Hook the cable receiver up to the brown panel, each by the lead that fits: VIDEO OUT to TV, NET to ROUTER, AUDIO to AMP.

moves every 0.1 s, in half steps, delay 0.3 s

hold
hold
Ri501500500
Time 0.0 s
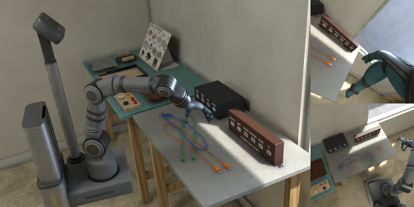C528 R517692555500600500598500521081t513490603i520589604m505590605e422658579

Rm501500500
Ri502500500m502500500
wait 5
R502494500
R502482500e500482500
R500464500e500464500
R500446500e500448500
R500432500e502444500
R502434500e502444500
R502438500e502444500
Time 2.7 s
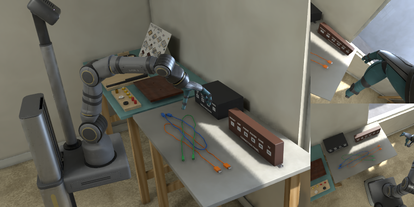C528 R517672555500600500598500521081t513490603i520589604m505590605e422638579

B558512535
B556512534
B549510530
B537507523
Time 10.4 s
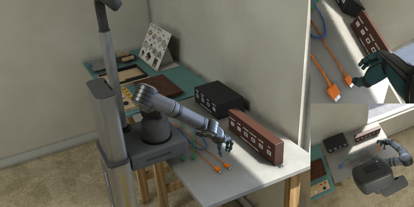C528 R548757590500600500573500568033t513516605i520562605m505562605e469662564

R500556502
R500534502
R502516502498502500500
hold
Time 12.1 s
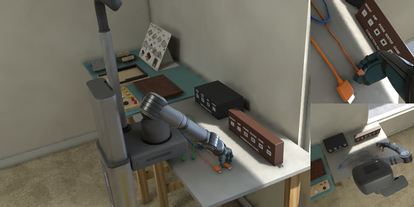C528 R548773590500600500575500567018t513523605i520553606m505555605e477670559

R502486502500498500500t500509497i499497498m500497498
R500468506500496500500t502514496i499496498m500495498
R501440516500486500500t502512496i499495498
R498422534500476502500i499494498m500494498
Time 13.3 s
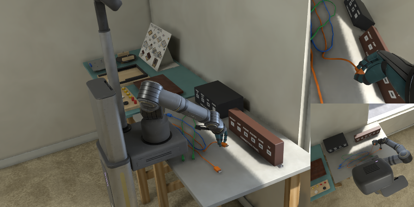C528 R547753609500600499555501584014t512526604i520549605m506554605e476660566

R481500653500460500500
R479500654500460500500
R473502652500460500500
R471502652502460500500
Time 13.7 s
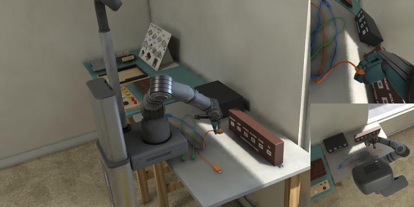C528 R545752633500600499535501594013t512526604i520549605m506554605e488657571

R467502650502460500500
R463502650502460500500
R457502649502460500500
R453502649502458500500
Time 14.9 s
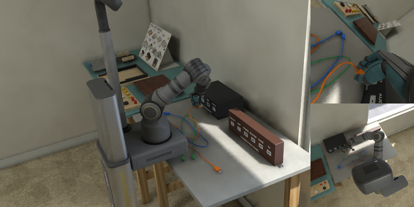C528 R526753703500600499470501595013t512526604i520549605m506554605e525663615

R509526556500472500500
R512518527500482500500
R509510510
hold
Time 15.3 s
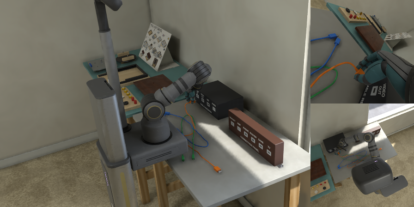C528 R522756723500600499450500586013t512526604i520549605m506554605e529674633

hold
R502498500
hold
hold
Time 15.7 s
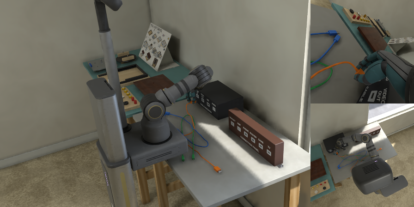C528 R524759727500600499443500582013t512526604i520549605m506554605e530680637

R520504505504510502500
R537508508508518504500
R547510511508520504500
R541506512
R533502510
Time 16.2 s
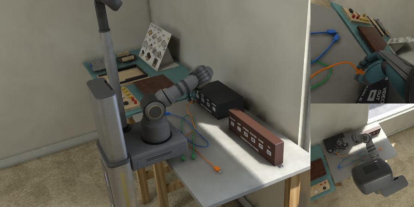C528 R525759728499600500445500583013t512526604i520549605m506554605e530680637

R523498509
R518498507
R516498505500498500500
R516498503500492500500
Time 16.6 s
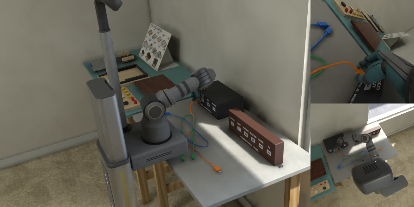C528 R531760730498600503451496587013t512526604i520549605m506554605e531683637

R516498501500486500500
hold
R512500499500492498500
hold
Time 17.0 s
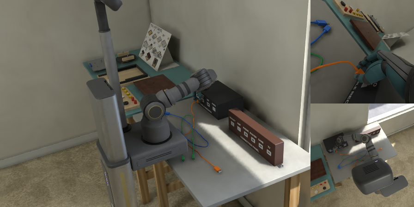C528 R533760731498600503449496586013t513526604i521550605m506554605e532685638

hold
Rt498510497i498493498
hold
R510500499t498514496i498490497m499492497
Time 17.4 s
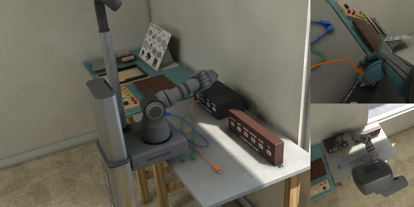C528 R534760731498600503445497583013t514526604i521550606m506554605e532687639

R514500501t498515495
R518498501m499491497
R520498501t498515495i497490496
R524498503
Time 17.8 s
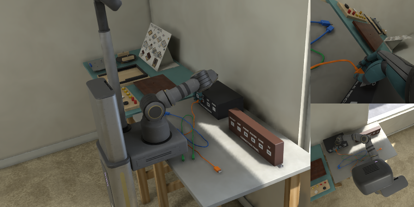C528 R534760730498600503445497583013t514527604i521550606m506554605e532687639

R526500502
R528500502
R530500500t499515495
R532500502
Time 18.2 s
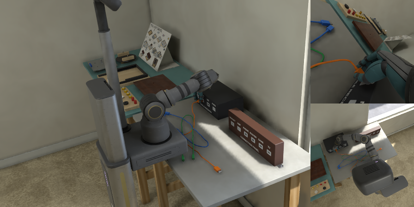C528 R535760731498600502444497583013t515528604i521551606m505555606e532687639

R534500502
R534500502
hold
hold
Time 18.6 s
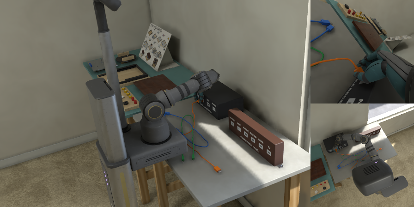C528 R536760731498600503444497583013t517530604i522554606m505556606e532688640

hold
R520498501t497511496i496487496m500490496
R512498499t497508497i496489497m500491497
R506498500t497506498i496490497m499492497
R500498498t497505498
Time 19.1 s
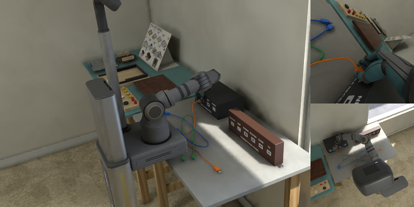C528 R537760731497600502444497583013t517530604i523554606m505557606e532689640

R496500498t497504499i497491498m499493498
R492498498t497504499i497493498m500494498
R492498496
R492500496t499505498
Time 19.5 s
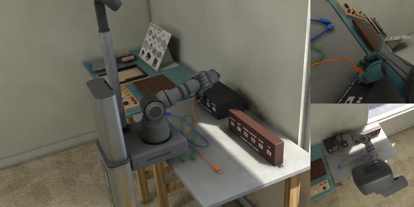C528 R536760731498600503444497583013t516529604i522553606m505556606e532688639

Rt500504499i499496499m500496499
Rt500504499
R496498496
Rt501505498
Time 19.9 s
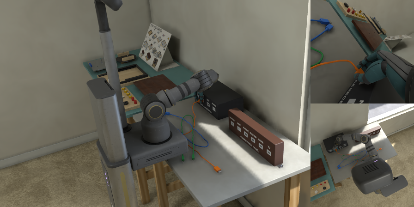C528 R535760731499600503445497584014t513526605i520551606m505555606e532687639

hold
Rt502506498
R496498496t501503500i500499500m500498500
R496494496t500500501i500501500m500501500
R494488494t500499500
R493480488t500498500i500502500m500502500
R494470474500502502500t500498500i500503500m500502500
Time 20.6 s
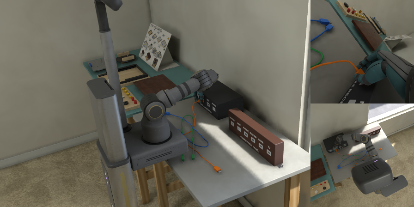C528 R535760731499600503445497584015t513525604i520551606m505555606e532686639

R501460450500508500500t500497500i500503500m500503500
R511458419500514500500t500492500i500510500m500507499
R524460390500520500500t500493500m500505499
R534470368500524500500
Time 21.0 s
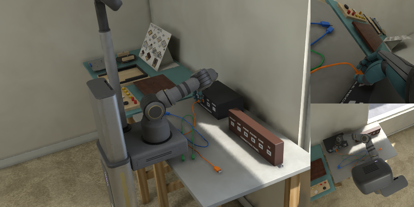C528 R534758729499600503445497584019t513524605i520553606m505557606e532684637

R542480357498528502500
R545490351498528502500e478462371
R545496351498530500500m500499500e470470374
R541498349498530500500e459472376
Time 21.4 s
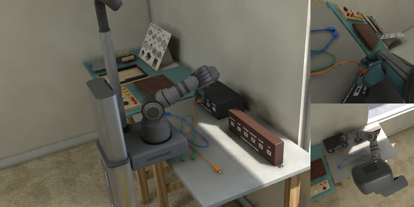C528 R537752715499600503453497588033t513517605i520562606m505563605e531675623

R535500348498532500500
R527500346498534500500
R519500345498536500500t500501500
R511500345498538500500
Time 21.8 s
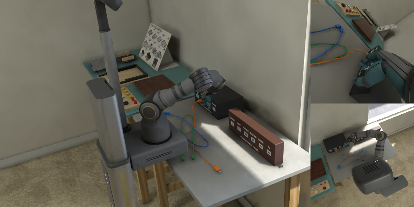C528 R544751692500600503468497595034t513516605i520563606m505562605e527669602

R503500344498540502500
R497500344498542502500
R491500344498544502500
R485500345498546500500
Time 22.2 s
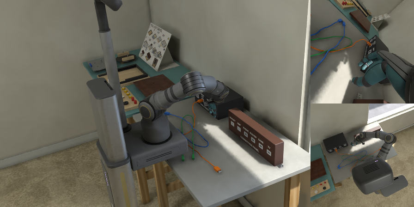C528 R547751668500600503487497599033t513516605i520563606m505562605e516664585

R481500347498548500500
R477500347498550500500
R473500347498552502500
R471502347498552502500
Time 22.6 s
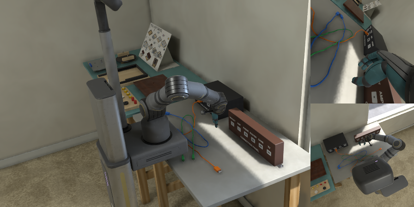C528 R547751643500600502510498599033t513517605i520563606m505562605e498661572

R471504349498554502500
R473508353498554502500
R474510359498554502500
R476516373498552502500
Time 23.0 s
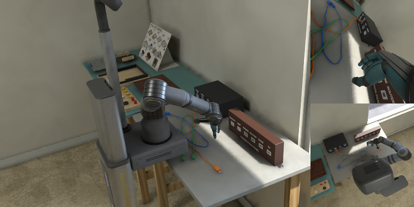C528 R543751619501600502537498593033t513517605i520563606m505562605e477659566

R480520395498546502500
R486522425498538500500
R493518454498526500500
R497514476
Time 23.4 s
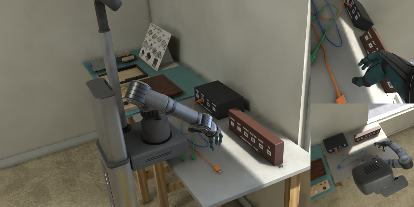C528 R538752596501600501562499578033t513517605i520563606m505562605e462659567

hold
hold
hold
hold
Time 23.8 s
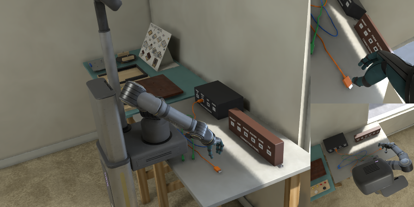C528 R536755587501600501575499566033t513517605i520563606m505562605e457660568

hold
hold
R504500502
hold
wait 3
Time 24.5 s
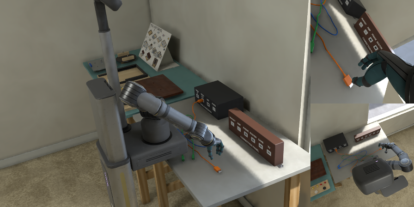C528 R536756586500600500575500566033t513517605i520563606m505562605e458660568

R502534500
R502568500
R502588500500500502500
R502586502
R500566502
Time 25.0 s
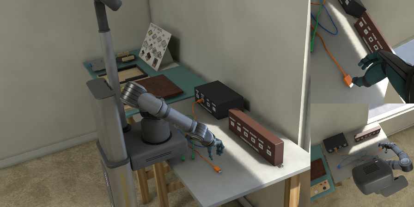C528 R537758586501600500575499566033t513517605i520563606m505562605e458660567

R500546502
hold
hold
hold
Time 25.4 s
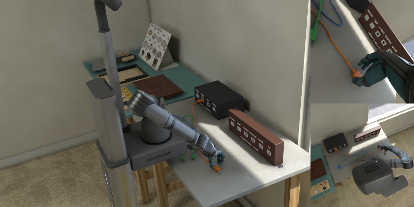C528 R537771586500600501575500566033t513517605i520563606m505562605e464667561

hold
R502500500498502500500t500504500i500495500m500497500
Rt500506500i500493500m500495500
Ri500493500m500495500
R502500502500502500500t500505500i500492500m500495500
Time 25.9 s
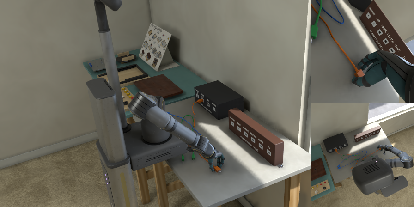C528 R537773586500600500575500566033t513517605i520563606m505562605e466669559

Rt500505500i500492499m500495500
Rt500505500i500492499m500495500
Ri500493500m500497500
R500500500t500504499i499498499m500499499
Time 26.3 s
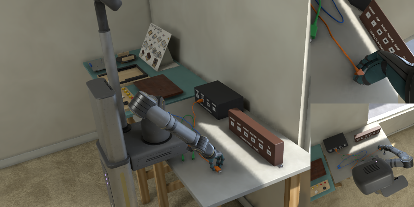C528 R537773586500600500576500565019t513523605i520554606m505556605e466669560

Rt501508497i499497498m500497498
R500500500t501515496i498493497m500492497
R502488500500498500500i499492498
R502474500500496500500
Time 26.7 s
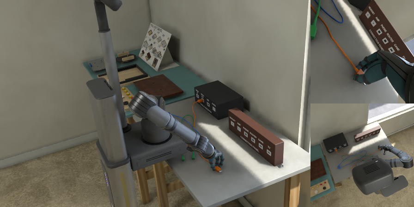C528 R537773586500600500576500565015t513524605i520550606m505554606e466668560

R502462500500486500500t501514496
R502458500500476500500
R502458500500464500500
R504458500500456500500
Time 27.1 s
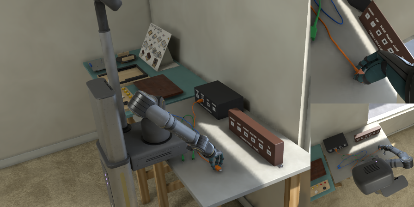C528 R537770586500600500576500566013t512525605i521549606m506553606e465668560

R506458500500452500500
R506458500500450500500
R508458500500450500500
R508458498500450502500
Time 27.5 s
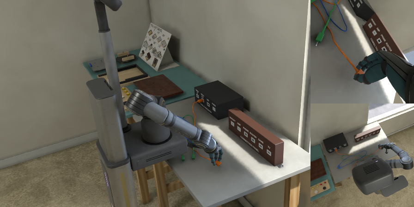C528 R537764586500600500562500579013t512525605i521549606m506553606e463667561

R512458497500450502500
R516460495500450502500
R522466495500450500500
R528474492500450500500
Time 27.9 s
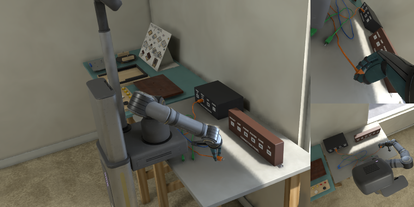C528 R538757586500600500538500592013t512525605i521549606m506553606e465668560

R533484490500450500500
R537494488500450500500
R541500488500452500500
R541504488500452500500
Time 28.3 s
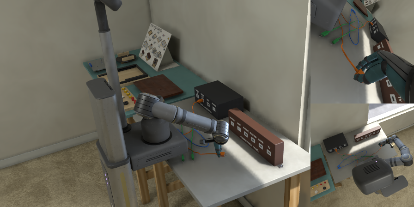C528 R541752585500600500512500599013t512525605i521549606m506553606e470669559

R541504488500450500500
R541504488500450500500
R541502488500450500500
R541504488498450500500
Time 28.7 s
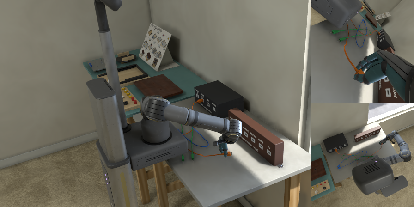C528 R547752582500600500485500599013t512525605i521549606m506553606e481674557

R541504488498452500500
R539504488498456500500
R527502490500468500500
R516500495
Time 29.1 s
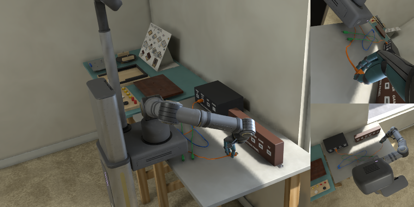C528 R553752580500600500459500591013t512525605i521549606m506553606e492679558

hold
hold
R500500500498500500500
hold
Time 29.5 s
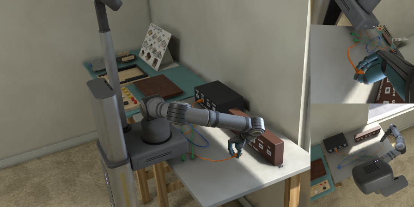C528 R558753579500600500444500583013t512525605i521549606m506553606e500682560

B504499500
B516494500
R504500502 B530489499
B539486499
B537488499
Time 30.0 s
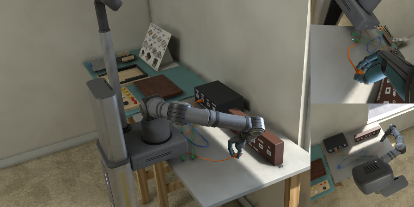C528 R558753579501600500444501583013t512525605i521549606m506553606e501682560

B525492500
hold
hold
hold
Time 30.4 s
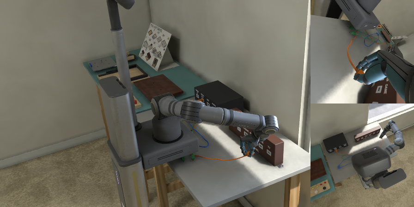C528 R573753579500600500444500583013t512525605i521549606m506553606e516682561

hold
hold
hold
hold
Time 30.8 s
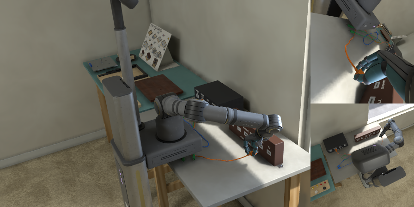C528 R575753579500600500444501583013t512525605i521549606m506553606e518682561

R510508505
R521518511
R531526514
R535528516
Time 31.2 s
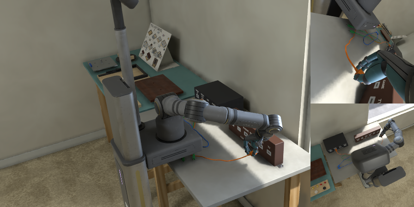C528 R575753579500600500444501583013t512525605i521549606m506553606e518682561

R529524512
R521518509
R512510505
hold
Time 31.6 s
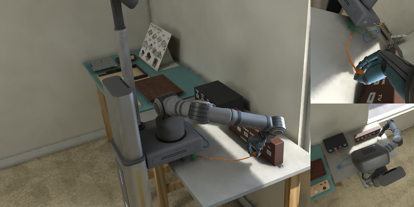C528 R579757581500600500444500583013t512525605i521549606m506553606e522685562

hold
hold
hold
hold
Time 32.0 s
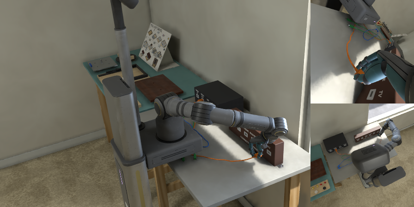C528 R581759582500600500444500583013t512525605i521549606m506553606e525687563

R516506507502504506500
R531512512504510508500
R541512518504510508500
R539508516
R531502512
R523500511
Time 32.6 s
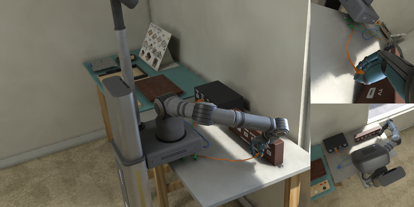C528 R583759583498600501445499584013t512525605i521549606m506553606e527689564

R518500507
R516500507
R514500505500496500500
R514500503500492500500
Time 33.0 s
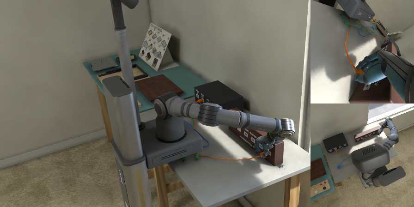C528 R588760585496600502448496585013t512525605i521549606m506553606e532692568

R512500503500492500500
R510500503500494500500
hold
hold
